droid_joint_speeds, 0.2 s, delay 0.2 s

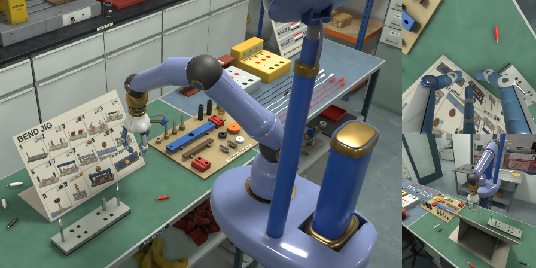R joints -52 39 -45 100 33 55 -110, 504 157 147, -1 0 -100, -23 97 0, 30, tips 0 -23 146, 20 11 146, -20 12 147. Torso joints 595. Base. Camera -541 1114 1218, 51 -64 -58, -75 -66 5

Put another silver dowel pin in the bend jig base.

[0.55, 0.28, -0.15, -0.26, 0.23, 0.16, 0.51, 0.79, 0.000, 0.000, 0.000, 0.000, 0.000, 0.000, 0.000, 0.000, 0.000, -0.007, 0.000, 0.000, 0.00]
